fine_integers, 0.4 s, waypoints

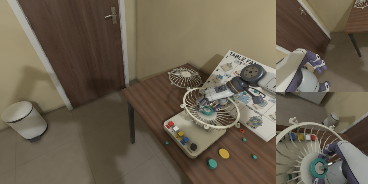R 587 -238 137, 0 -1 -100, -3 100 -1, 44, tips 15 17 124, 24 76 125, 7 76 125, -10 41 57, -22 41 52. L 279 450 426, 0 -1 -100, -100 0 0, 26, tips 15 -26 124, 24 -67 126, 6 -67 125, -10 -40 66, -22 -39 59. Base. Head 10 44. Camera 130 14 638, 71 13 -69, 17 -98 0
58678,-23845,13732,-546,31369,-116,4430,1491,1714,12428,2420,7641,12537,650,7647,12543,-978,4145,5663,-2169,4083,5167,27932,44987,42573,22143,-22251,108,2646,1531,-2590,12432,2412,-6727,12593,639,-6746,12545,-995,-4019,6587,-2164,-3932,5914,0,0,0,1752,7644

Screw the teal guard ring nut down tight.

58704,-23932,13632,10798,29408,-83,2976,1620,3691,12033,2259,6510,12403,620,6613,12298,-1076,4362,5545,-2168,4180,5081,28000,44991,42560,22143,-22249,88,2696,1529,-2600,12432,2415,-6724,12591,633,-6788,12539,-997,-4024,6577,-2144,-3932,5916,2,1,-4,1753,7645
